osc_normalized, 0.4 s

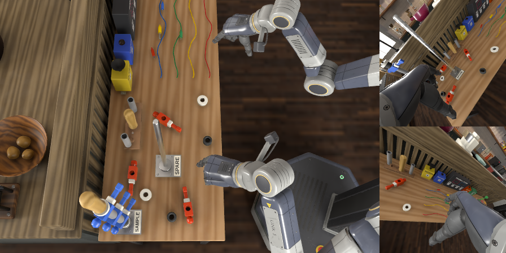R 582 -184 965, 0 0 -100, 100 0 0, 72, tips 15 -12 123, 15 106 124, 6 43 74, -10 40 67, -22 39 60. L 473 209 963, 0 0 -100, -100 0 0, 72, tips 15 12 123, 15 -106 124, 6 -44 74, -10 -40 66, -22 -39 60. Base. Camera 468 449 1920, 13 -33 -94, -92 -39 1

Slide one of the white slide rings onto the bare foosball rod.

[0.001, -0.002, -0.001, 0.000, 0.000, 0.000, -0.49, 0.000, 0.000, 0.000, 0.000, 0.000, 0.000, 0.000, 0.000, 0.000, 0.000, 0.000, 0.000, 0.000, 0.000, 0.000, 0.001, -0.002, 0.000, 0.000, 0.000, 0.000, -0.49, 0.000, 0.000, 0.000, 0.000, 0.000, 0.000, 0.000, 0.000, 0.000, 0.000, 0.000, 0.000, 0.000, 0.000, 0.000, 0.520, -0.191, 0.353]
